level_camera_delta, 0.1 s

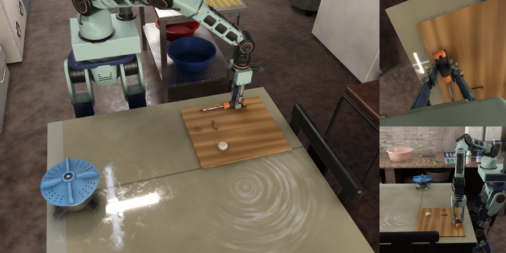R 213 971 1126, 1 100 1, 26 1 -97, 32. Base. Camera 1009, 1 71 71, 100 -2 0

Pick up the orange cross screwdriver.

R500500500500500500468 B500500500
